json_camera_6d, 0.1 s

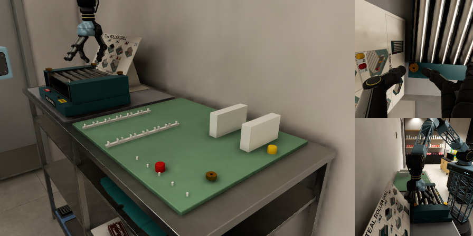R -421 -301 1367, 0 94 35, -77 23 -60, 38, tips 0 -32 176, 30 125 157, 0 29 178, -30 119 162. Base. Camera 384, 0 -93 -36
{"arm": {"position": [-0.421, -0.301, 1.367], "rotation": [0.637, 0.269, -0.723, -0.771, 0.227, -0.595], "gripper": 0.038, "thumb": [0.000, -0.032, 0.176], "index": [0.030, 0.125, 0.157], "middle": [0.000, 0.029, 0.178], "ring": [-0.030, 0.119, 0.162]}, "base": [0.000, 0.000, 0.000]}

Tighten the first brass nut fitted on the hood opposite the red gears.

{"arm": {"position": [-0.421, -0.289, 1.372], "rotation": [0.637, 0.270, -0.722, -0.771, 0.228, -0.595], "gripper": 0.038, "thumb": [0.000, -0.032, 0.176], "index": [0.030, 0.124, 0.157], "middle": [0.000, 0.030, 0.178], "ring": [-0.030, 0.124, 0.157]}, "base": [0.000, 0.000, 0.000]}
